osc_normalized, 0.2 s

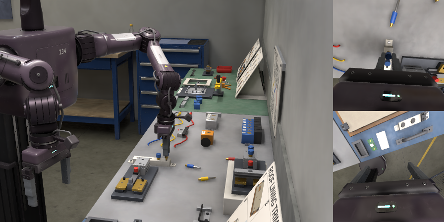R 384 -342 211, 0 0 -100, 0 -100 0, 110. L 395 296 60, 0 0 -100, 24 -97 0, 18. Base. Camera 1018 -998 694, -41 86 -31, 90 43 -1

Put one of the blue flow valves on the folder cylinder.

[0.000, 0.000, 0.000, 0.000, 0.000, 0.000, -1.00, -0.005, -0.001, 0.169, -0.001, 0.000, 0.041, 0.99, 0.000, 0.000, 0.000]
